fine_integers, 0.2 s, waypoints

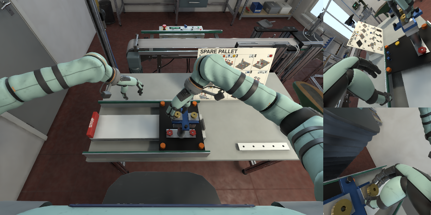R 367 -62 252, 1 0 -100, -44 90 -1, 32, tips 13 17 105, 20 62 106, 6 61 106. L 462 121 250, 0 0 -100, -50 87 0, 46, tips 13 -10 105, 20 -68 106, 5 -69 105. Base. Head 0 54. Camera 76 0 718, 57 0 -82, 0 -100 0
36656,-6230,25243,-7107,30522,-89,3206,1306,1703,10488,2006,6216,10573,557,6122,10589,46193,12057,24955,8111,-30343,-9,4617,1314,-981,10476,1999,-6835,10581,510,-6880,10521,0,0,0,10,9481

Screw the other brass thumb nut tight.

36613,-6175,25286,-14186,27994,-35,2395,1306,2253,10488,2006,5713,10573,557,5622,10589,46162,12076,24954,8107,-30339,0,4625,1301,-986,10479,1998,-6855,10582,507,-6893,10522,3,0,1,14,9480
